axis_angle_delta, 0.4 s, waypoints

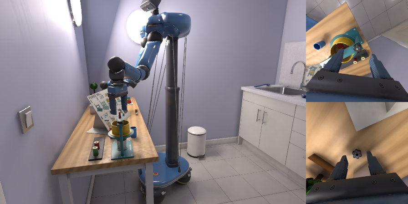R 506 -69 45, 0 1 -100, 58 81 1, 52. L 377 736 263, 0 0 -100, 65 76 0, 71. Base. Camera 368 1617 526, -18 -95 -25, -98 19 -2

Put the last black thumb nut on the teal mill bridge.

right position: 0.0 0.0 -2.8; rotation: -0.28 0.84 -0.45 0.4; gripper: 4.2
left position: 0.1 0.0 0.1
base: 0.0 0.0 0.0
